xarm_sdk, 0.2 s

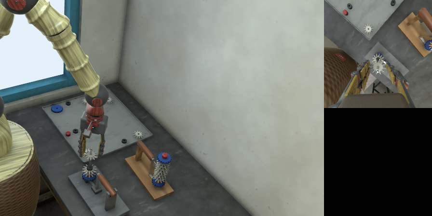R 362 -154 189, -1 1 -100, 74 -67 -1, 53. Base. Camera -174 -1085 1295, 53 58 -62, 81 -56 17
arm.set_servo_cartesian([362.0, -153.9, 189.1, -179.3, 0.2, 47.7])
arm.set_gripper_position(344)
base.move(0.0, 0.0, 0.0)

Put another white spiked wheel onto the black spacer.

arm.set_servo_cartesian([362.8, -153.8, 153.8, -179.5, 0.2, 47.7])
arm.set_gripper_position(284)
